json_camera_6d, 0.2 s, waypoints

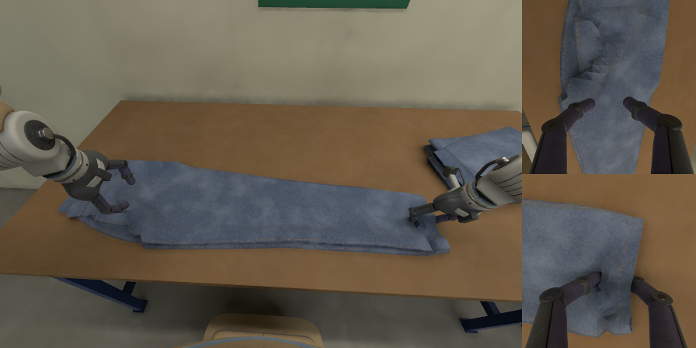R 425 120 563, -9 49 87, 99 11 4, 22, tips 0 -20 144, 0 18 144. L -313 42 493, 3 36 93, 6 -93 36, 39, tips 0 28 146, 0 -27 147. Base. Head 3 49. Camera 1320, 0 -66 -75
{"right": {"position": [0.425, 0.120, 0.563], "rotation": [0.076, -0.866, 0.495, 0.993, 0.111, 0.042], "gripper": 0.022, "thumb": [0.000, -0.020, 0.144], "index": [0.000, 0.018, 0.144]}, "left": {"position": [-0.313, 0.042, 0.493], "rotation": [-0.998, -0.045, 0.044, 0.058, -0.932, 0.358], "gripper": 0.039, "thumb": [0.000, 0.028, 0.146], "index": [0.000, -0.027, 0.147]}, "base": [0.000, 0.000, 0.000], "head": [0.058, 0.848]}

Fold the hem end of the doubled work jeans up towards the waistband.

{"right": {"position": [0.426, 0.122, 0.564], "rotation": [0.076, -0.866, 0.495, 0.993, 0.113, 0.044], "gripper": 0.005, "thumb": [0.000, -0.015, 0.144], "index": [0.000, 0.010, 0.142]}, "left": {"position": [-0.314, 0.042, 0.493], "rotation": [-0.998, -0.045, 0.044, 0.058, -0.932, 0.358], "gripper": 0.039, "thumb": [0.000, 0.027, 0.146], "index": [0.000, -0.027, 0.147]}, "base": [0.000, 0.000, 0.000], "head": [0.058, 0.848]}
